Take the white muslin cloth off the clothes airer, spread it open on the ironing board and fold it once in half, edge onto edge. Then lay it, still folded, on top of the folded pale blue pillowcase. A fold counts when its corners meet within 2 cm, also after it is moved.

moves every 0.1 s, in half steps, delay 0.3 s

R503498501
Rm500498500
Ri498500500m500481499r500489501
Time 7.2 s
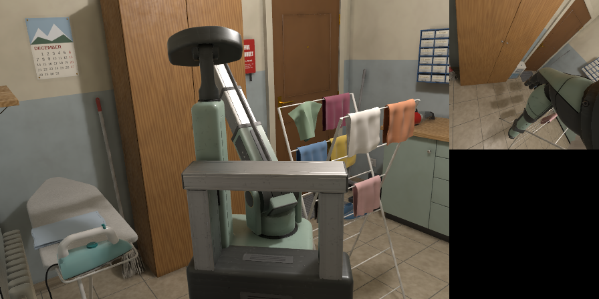C516 R483551683500600500521500598096t515488623i521606624m504606625r487607622e488518639

Ri496500500m500456485r500458494
Ri495500500m502445462r502436467
Rm502458456r503449447
Ri498500500m502482468r502477457
Rr501496478
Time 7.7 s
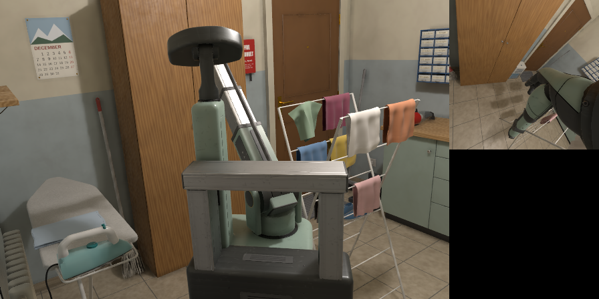C516 R483551683500600500521500598086t515488623i518605624m504573618r487578620e488518639

Rm500499494r500499493
Rt500501500m500500496r500500495
R516500502500502500500
R537504501500506500500t500502501i500498501m500500498
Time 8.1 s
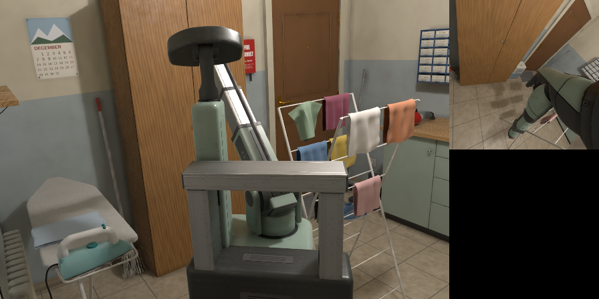C516 R483551683500600500521500598072t515488623i516605624m506544578r490540571e488518639

R573506501501512502500
R609510501501520502500t500503501i499500500
R645512500503526501500i500498501
R667514497503530501500t500502501i500497501
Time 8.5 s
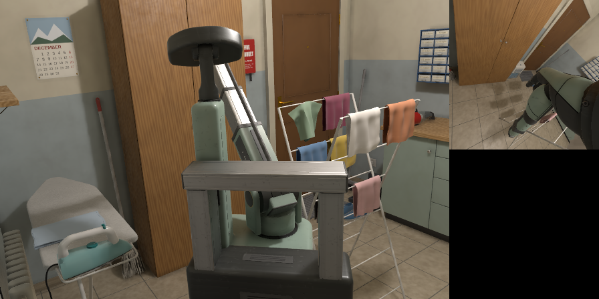C516 R485551683500600500523500597070t515489623i516604624m506544574r490540567e489518639

R681516495503532501500t500503500i500496501
R686514492502534499500t500506501i500497501r500500499
R688514488501534502500t500518502i500486503m500500498r500500497
R688512485502532503500t500501500i500497500m501500500r500500499
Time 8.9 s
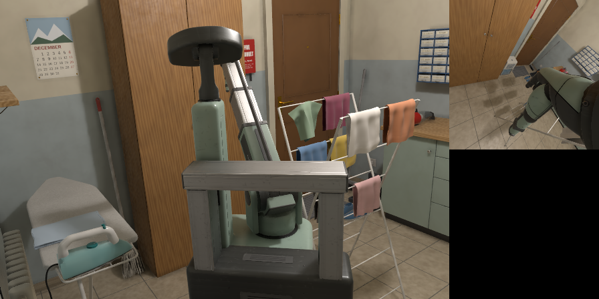C516 R507554683499600501536499593066t515492624i515602625m506544574r490540567e503521639

R691512481503524512500t500498498i500499499m500500501r500500501
R691514479507512522500t500494498i500503498m500500501
R693514475513502530500t500501499i500499499
R693516470518494536500t500511501i500489501m500500499r500500499
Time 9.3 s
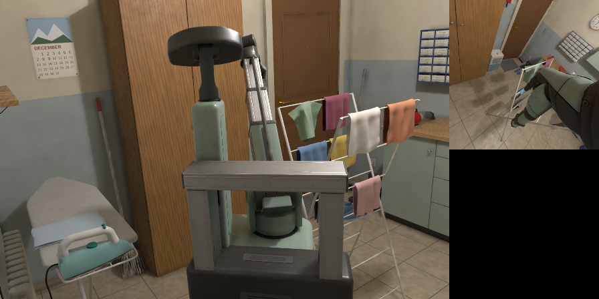C516 R536556682497600503552499586052t515501626i515593627m506544573r490540565e524523638

R692516466523492540500t500501500i500499500m500499500r501500500
R690518463528490541500t499500500i500499500m500500501r501500500
R689520458532492543500t500509500i500491500m500500499r500500499
R688524456538492545500t500500499i500500499m500501500r499500500
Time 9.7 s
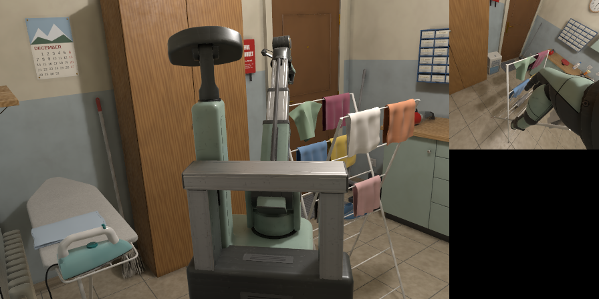C516 R565559678481598509553503585048t515503625i515589626m506544574r490540566e555526633

R688528452540494545500t500502500i500499500
R687532448544494547500t500502500i500498500
R683540445547496548500t501514500i501485500m500500498r500500498
R678546444553498549500t500502500i500498500m500499500r501500500
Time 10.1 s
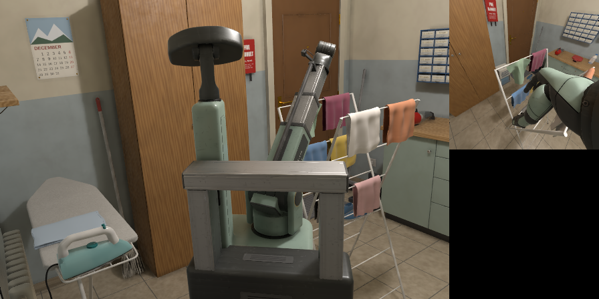C516 R594562672457587523548500588044t515506625i515587626m506544574r490540565e590534622

R669552443554500548500t500501500i500499500r500500501
R662558443555502549500t499499500
R650566444555502549500t500501500
R643574446555504549500t500498500i499501500
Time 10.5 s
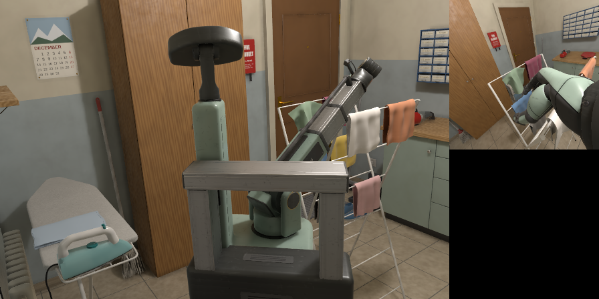C516 R622567665436565542547490588035t515512625i516581626m506544573r490540565e623551608

R630582450557506548500t500501500i499498500
R620590452555510549500t500504499i500496499r500500499
R608598456555512549500t501516498i501485498m500500498r500500498
R598606460554512550500t500501500i500499500m500501500r501500500
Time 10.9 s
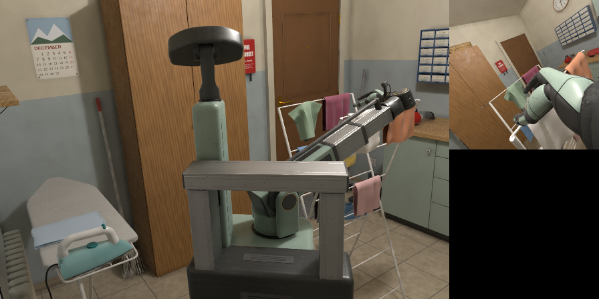C516 R646576657424530557552477582037t515511625i515582626m506543574r490540566e648576597

R587616467552514552500t500499500i500501500m500500501r500500501
R572626475550514553500t499498501i499503501r500500501
R559634484549516554500i500499500
R545642491549516554500t500501500i500499500
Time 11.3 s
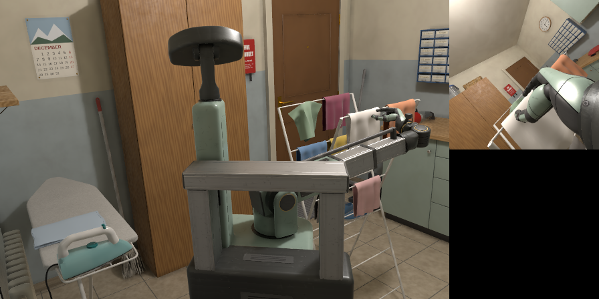C516 R663590650424490565564469570026t515518624i515575625m506544573r490540565e660606590

R529648504546518556500t500503500i500497500
R513654515545516559500t500505499i500496499m500500499
R490656536541514559500t501516497i501485497m500500498r500500498
R471654556535510558500t500502500i500498500m500501500r501500500
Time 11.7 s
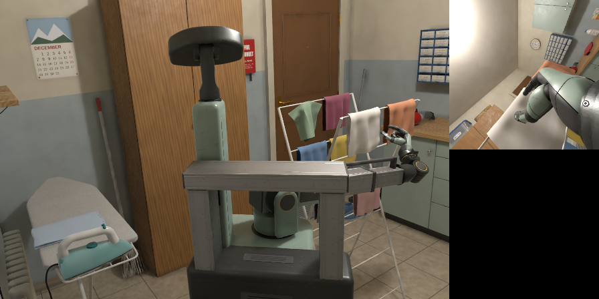C516 R673610647438452562578473556027t515518625i515576625m506543575r490540566e660638592

R454638570526506552500t500503500i500497500r501500500
R445612576518502541500t501507499i501493499m500500498r500500498
R441580577512496528500t500499501i500501501m500500501r499500501
R443550575507492517500t500503500i500498500m500500501r499500500
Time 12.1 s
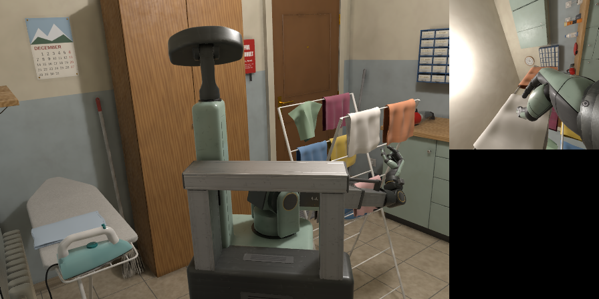C516 R673633652463423552588488546014t515526623i515568624m506543573r490540565e648667602

R443528575504490509500t499495501i499504501r500500502
R444514574501488504500t499498500
R446506570501486502500t500498500
R453502563500488500500
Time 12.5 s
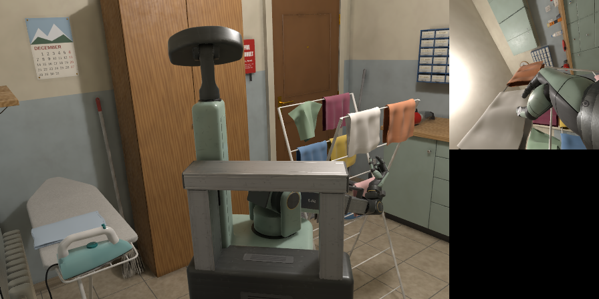C516 R664646664475415546588499547012t515528624i516567625m506543574r490540565e634681615

R467500547500490500500i500499500
R480500528
hold
hold
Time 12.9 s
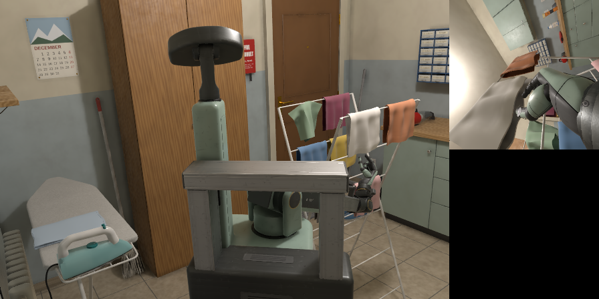C516 R656647674473414543585500553015t515526624i515568625m506544574r490540566e628683624

hold
hold
R502490511
R504480519501500502500
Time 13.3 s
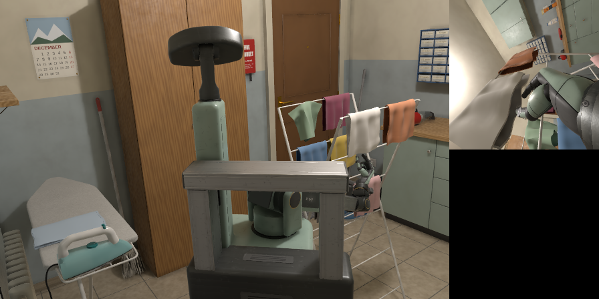C516 R655647677472414543584500554014t515526624i515567625m506544574r490540566e627683627

R506466523
R505458518503500501500
R504450509
R504446502t500497500i500503500
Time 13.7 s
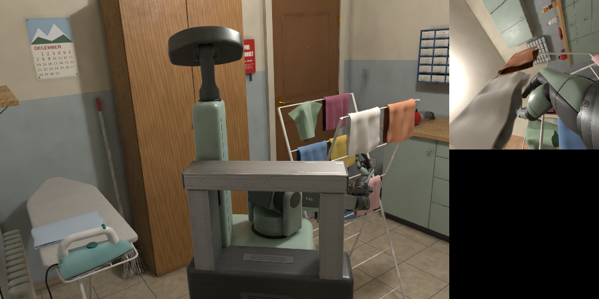C516 R655646678473414543584500554014t515526624i515567625m506544574r490540566e627682628

R509446492t500496500i500504500
R512448482t500497500i500503500
R516456474t500496500i499504500
R518462473t500498500i499502500
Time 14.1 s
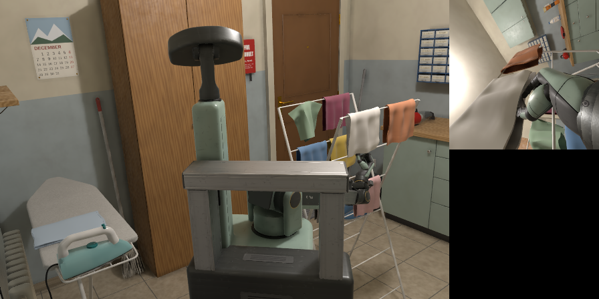C516 R656638680473414542584500554016t515525624i516568625m506544574r490540566e628676630

R516468474t500495500i500505500
R514472478t500498500i500502500
R512474482t500495500i500505500
R510474486t500498500i500502500
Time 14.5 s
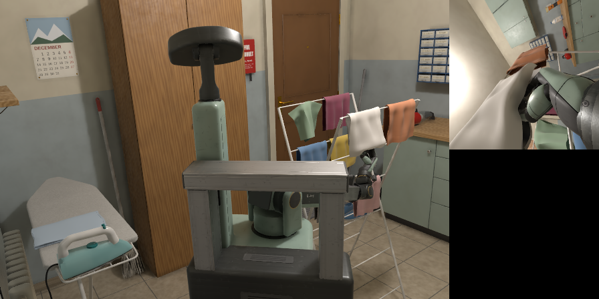C516 R658631676473414542584500554022t515521624i515572625m506544574r490540566e629670627

R508474490t500495500i500505500
R506476491t500498500i500501500
R505476494t500495500i500504500
R505476494t500499500i500501500
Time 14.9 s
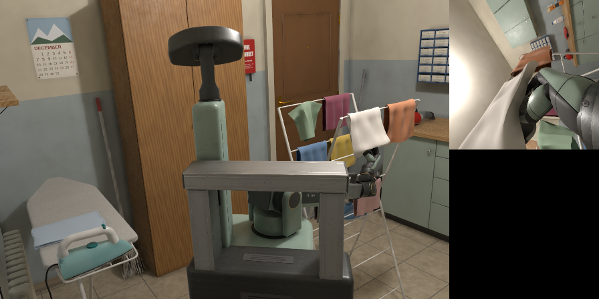C516 R660627673473414542584500554028t515517624i515577625m506544574r490540566e631666624

R505476494t500496500i500504500
R504474492t500499500i500501500
R504470492t500496500i500504500
R506466491t501499500i500501500
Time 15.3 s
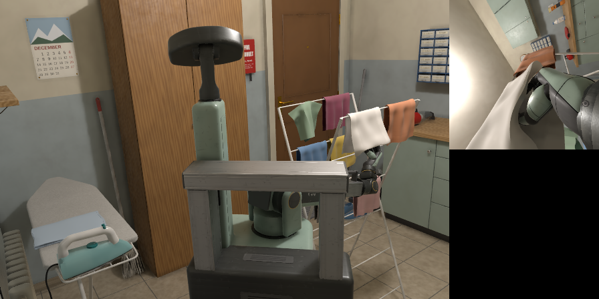C516 R661623672473414542584500554033t515514624i515580625m506544574r490540566e631663623

R508458490t501496500i500504500
R508450487t500493500i500507500
R510434483t500490500i500510500
R513422479t500489500i500511500
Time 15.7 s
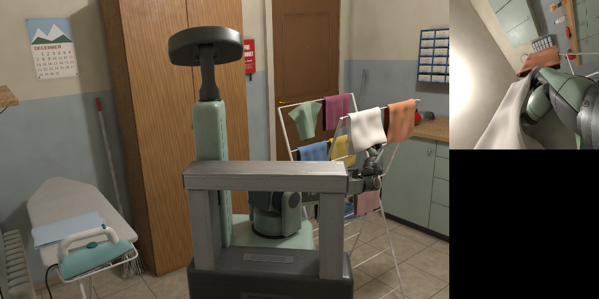C516 R662619670473414542584500554037t515511624i515583625m506544574r490540566e632659622

R514412481t500489500i500511500
R512406482t500489500i500510499
R508400490t500490499i500509498
R504394495
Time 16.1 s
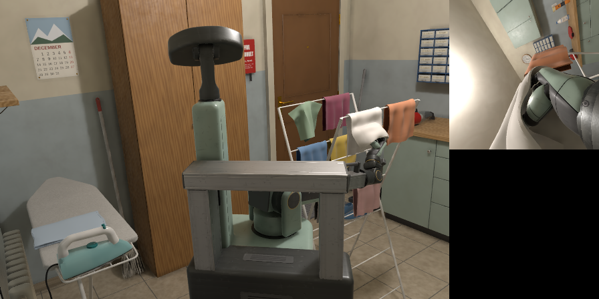C516 R664609668472414542584500554054t515500624i515595625m506544574r490540566e633651619

R500388500
R498384504
R495382506
R496380508t501499500
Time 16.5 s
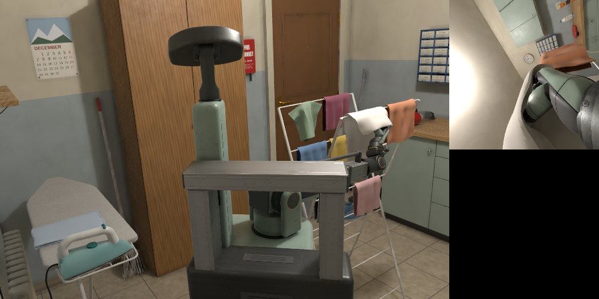C516 R665593666472414542584500554071t515489623i515605624m506544574r490540566e634638617

R496376508i501500500
R496372508
R496372508
R495370506
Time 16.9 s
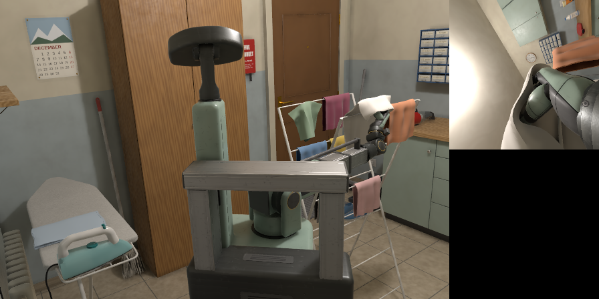C516 R664574667472414542584500554072t515488623i515606624m506544574r490540566e634623618

R494370509
R494366509
R493364512498500501500
R493360512497500499500
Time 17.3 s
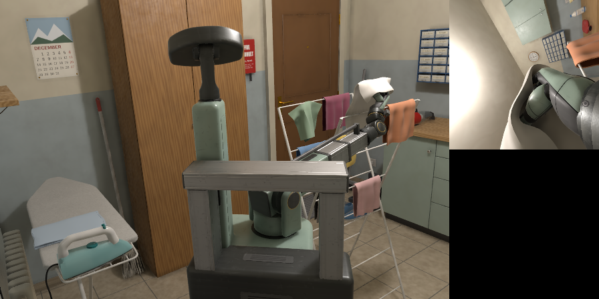C516 R664554668472414542584500554072t515488623i515605624m506544574r490540566e634606619

R492360513
R492358513
R492362513497500499500
R492368513
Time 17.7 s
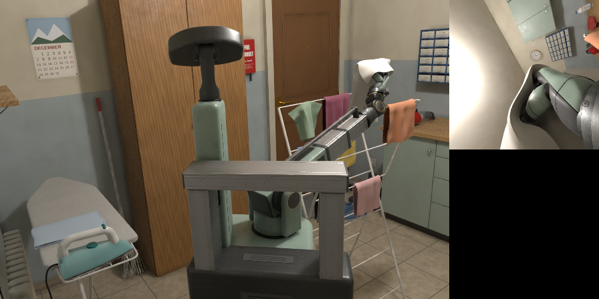C516 R663533669472414543584500555072t515488623i515606624m506544574r490540566e633588620

R492390510499500498500
R494414509499500498500
R497448507
R498472504
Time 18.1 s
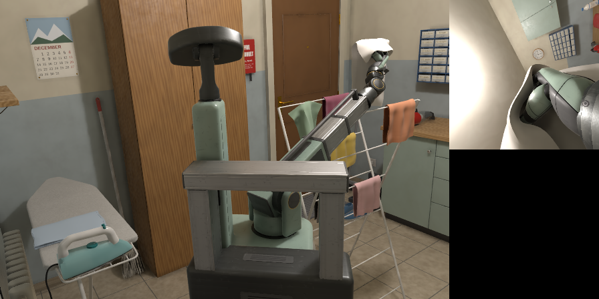C516 R662512671472415544584501555072t515488623i515606624m506544574r490540566e633569622

hold
hold
hold
hold
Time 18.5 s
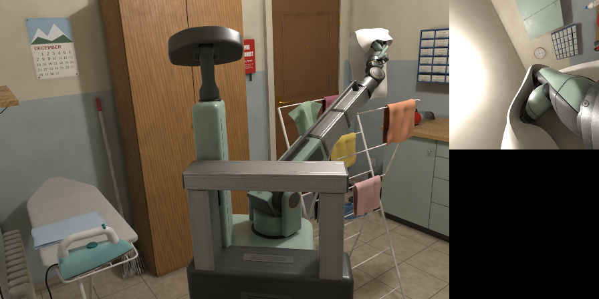C516 R661503672471415544584500555072t515488623i515606624m506544574r490540566e634559623

hold
hold
hold
R499498503
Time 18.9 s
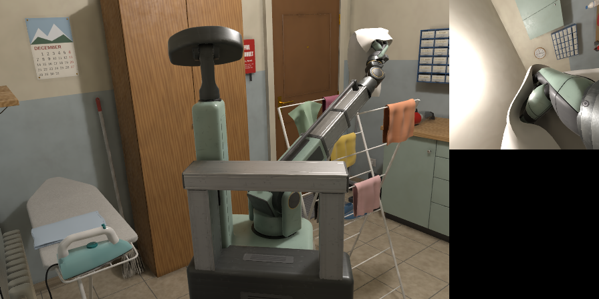C516 R661503672471415544584500555072t515488623i515606624m506544574r490540566e634559623

hold
hold
hold
hold
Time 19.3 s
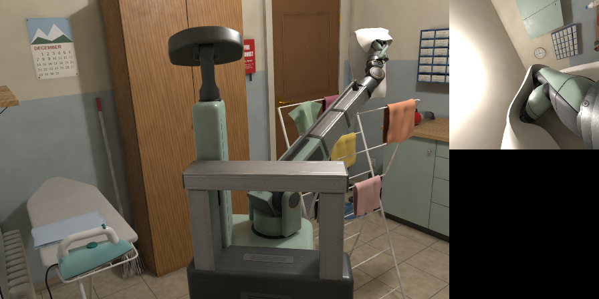C516 R661503672471415544584500555072t515488623i515606624m506544574r490540566e634559623

hold
hold
hold
hold
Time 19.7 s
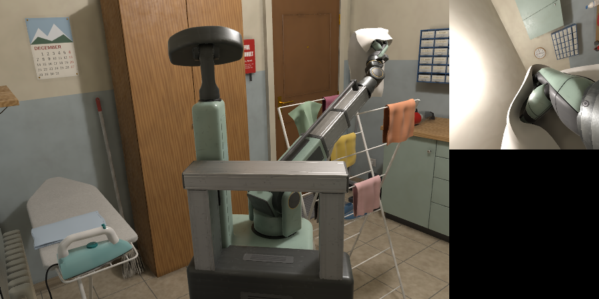C516 R661503672471415544584500555072t515488623i515606624m506544574r490540566e634559624

hold
hold
hold
hold
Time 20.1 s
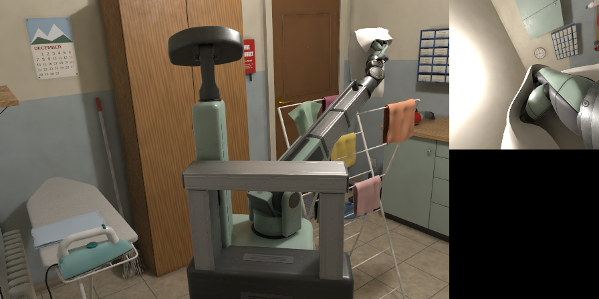C516 R661503672471415544584500555072t515488623i515606624m506544574r490540566e634559624

hold
hold
hold
hold
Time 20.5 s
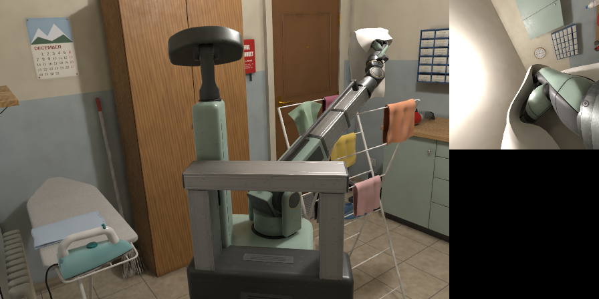C516 R661503672471415544584500555072t515488623i515606624m506544574r490540566e634559624

hold
hold
hold
hold
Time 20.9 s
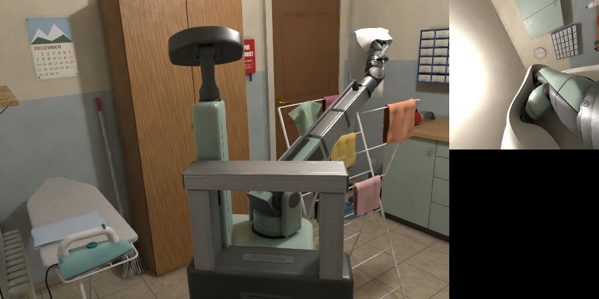C516 R661503672471415544584500555072t515488623i515606624m506544574r490540566e634559624

hold
hold
hold
hold
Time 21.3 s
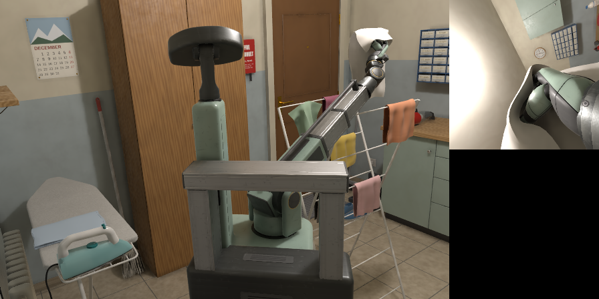C516 R661503672471415544584500555072t515488623i515606624m506544574r490540566e634559624

hold
hold
hold
hold
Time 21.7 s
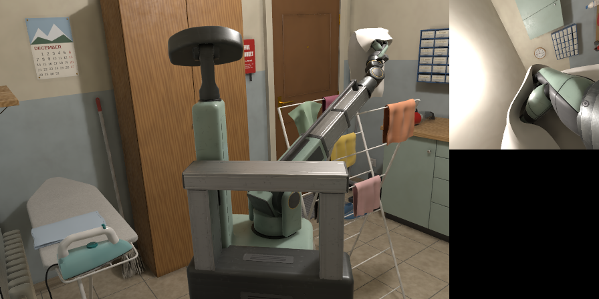C516 R661503672471415544584500555072t515488623i515606624m506544574r490540566e634559624

hold
hold
hold
hold
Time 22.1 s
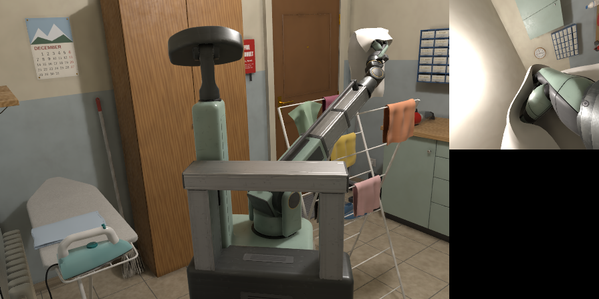C516 R661503672471415544584500555072t515488623i515606624m506544574r490540566e634559624

hold
hold
hold
hold
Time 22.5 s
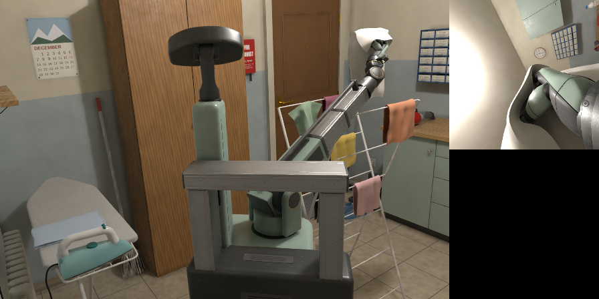C516 R661503672471415544584500555072t515488623i515606624m506544574r490540566e634559624

hold
hold
hold
hold
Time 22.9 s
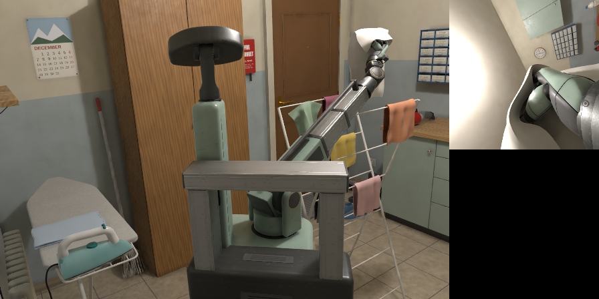C516 R661503672471415544584500555072t515488623i515606624m506544574r490540566e634559624

R483500511
R464500522499498498500
R436500541499496498500
R413502554497494499500
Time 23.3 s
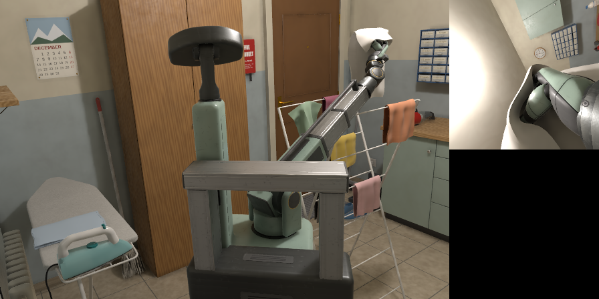C516 R661503672471415544584500555072t515488623i515606624m506544574r490540566e634559624

R388502569497490499500
R368502580496488498500
R356502586498488497500
R349502591498488497500
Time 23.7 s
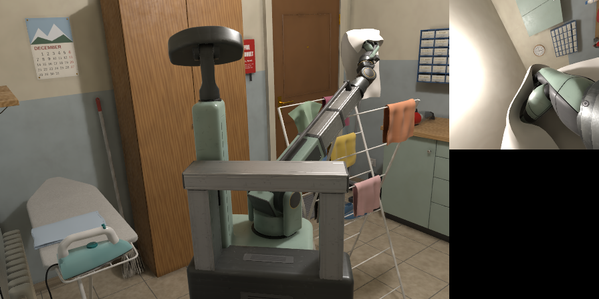C516 R651503678470415544583500556072t515488623i515606624m506544574r490540566e627559627

R342506588498488497500
R338508582495486496500
R335514571495484496500
R330518560497482495500
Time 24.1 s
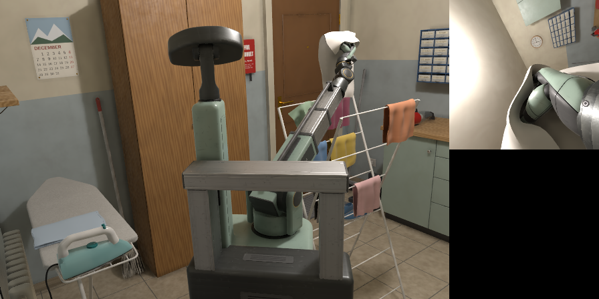C516 R628504692466416543579500562072t515488623i515606624m506544574r490540566e611560637

R330524548498480497500
R327528538498480497500
R326532525497478495500
R325534513497478495500
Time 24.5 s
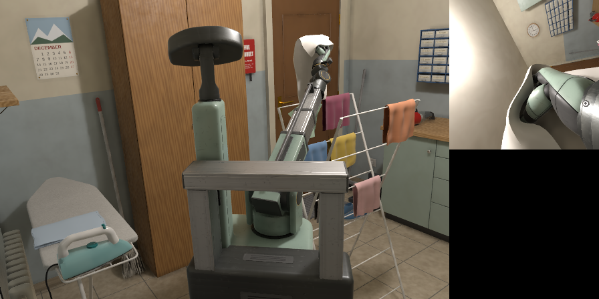C516 R602506703461418542573500568072t515488623i515606624m506544574r490540566e591561645

R326538500497476495500
R326542490497476495500
R329544483497476495500
R330546481498476494500
